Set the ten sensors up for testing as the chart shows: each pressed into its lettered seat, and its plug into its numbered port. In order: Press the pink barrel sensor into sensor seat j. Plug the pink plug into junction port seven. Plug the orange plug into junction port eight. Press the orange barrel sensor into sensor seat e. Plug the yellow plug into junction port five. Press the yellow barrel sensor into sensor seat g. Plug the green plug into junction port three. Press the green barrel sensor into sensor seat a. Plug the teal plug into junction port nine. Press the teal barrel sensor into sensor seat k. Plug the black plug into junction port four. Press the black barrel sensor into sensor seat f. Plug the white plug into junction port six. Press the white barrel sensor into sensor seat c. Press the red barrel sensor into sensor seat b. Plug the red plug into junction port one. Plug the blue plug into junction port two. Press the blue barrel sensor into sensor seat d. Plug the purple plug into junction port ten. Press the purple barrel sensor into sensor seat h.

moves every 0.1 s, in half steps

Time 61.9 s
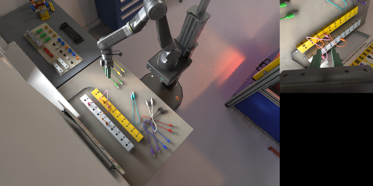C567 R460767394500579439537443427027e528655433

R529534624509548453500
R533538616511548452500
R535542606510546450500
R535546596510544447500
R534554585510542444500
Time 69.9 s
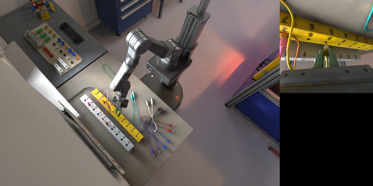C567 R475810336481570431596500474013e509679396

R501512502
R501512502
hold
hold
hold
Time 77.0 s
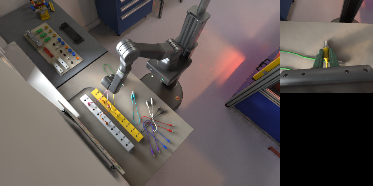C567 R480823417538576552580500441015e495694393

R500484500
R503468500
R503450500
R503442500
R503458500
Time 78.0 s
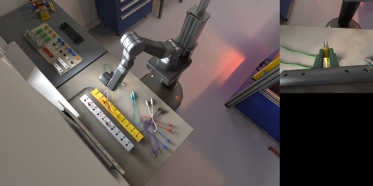C567 R479811415537579549580499441015e502684397

R466438423451498518500
R458422409441496522500
R453408405438492524500
R453402405439490526500
R455402404442490529500
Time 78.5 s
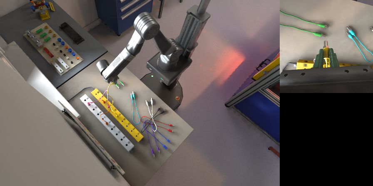C567 R467788390516599500586486451015e518665409

R454402399441488532500
R452412393441486532500
R448426386444484532500
R444460380449484529500
R441498376455486527500
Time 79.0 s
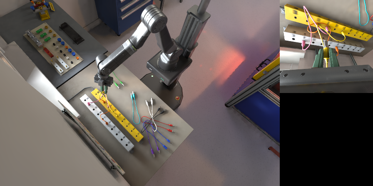C567 R453770360493588453595491469015e526659414

R442540384463490523500
R450568398469494519500
R457590417476498515500
R464600437482500513500
R481588465489500508500
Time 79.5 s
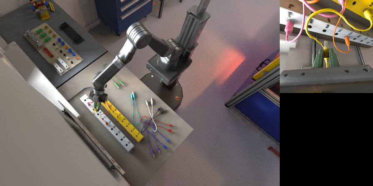C567 R442788338483575436596499474015e509674402

R496564491
R502534503
hold
hold
hold
hold
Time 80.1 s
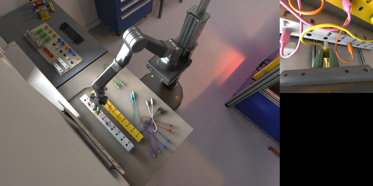C567 R441797337482573434596500474015e504680400

R503508500501500502500
R503516500
R503516500
R503510500
R503510500
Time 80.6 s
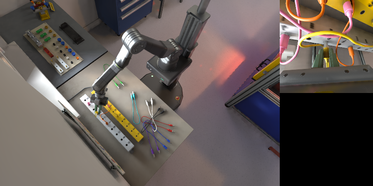C567 R441800337482573434596501474015e503681399

R503512500
R501508502
hold
hold
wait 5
R502510503
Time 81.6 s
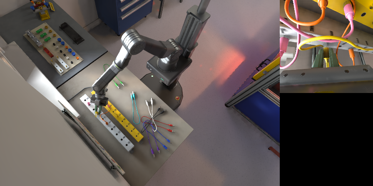C567 R441802337482573434597501474015e502682398

R502520503
R501520502502500499500
R501514502
hold
hold
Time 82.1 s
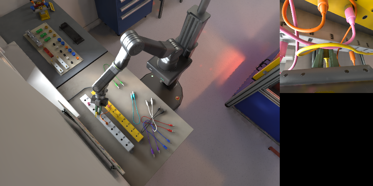C567 R441804337482573434597500474015e501684398

R502504503
R502498503
R504496502
hold
hold
R502498503
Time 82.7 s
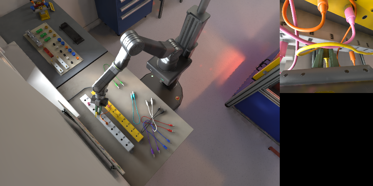C567 R441804337482573434596500474015e501684398

R502500503501500502514
R502500503501500502512
hold
hold
hold
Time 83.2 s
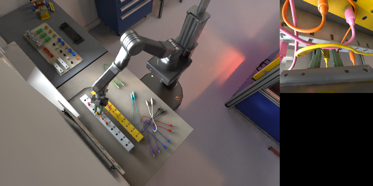C567 R441804337482573434596500474027e501684398

hold
R502494503
R505470516
R511442534
R516412551499500498500
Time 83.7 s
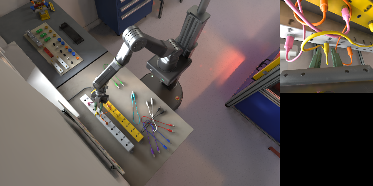C567 R442796342482573435596501474027e504679401

R524400562500504493500
R536408578499516478500
R551426587497530462500
R557446592497538452500
R560462592498542448500
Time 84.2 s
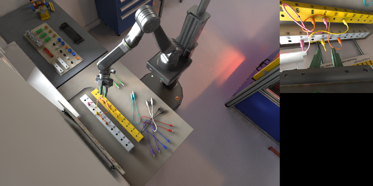C567 R453776363488576436584474453027e519662417

R556482593500544447500
R549498594500544447500
R541512594501544449500
R537518595504546449500
R537524595504546449500
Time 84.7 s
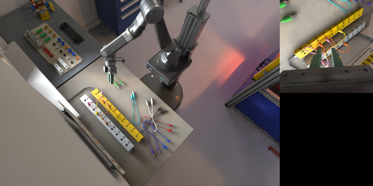C567 R465777388499580440539445426027e524657428

R537526595504546449500
R536528591505546451500
R536528583505546451500
R537530575506544448500
R532528566506544448500
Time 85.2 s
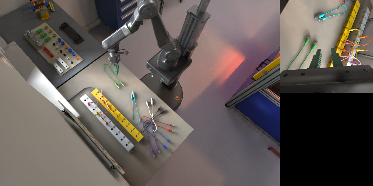C567 R474785411511580441478444420027e519659437

R527530555508542448500
R521532544508540448500
R509540528509536446500
R495548514512532443500
R483562501516530442500
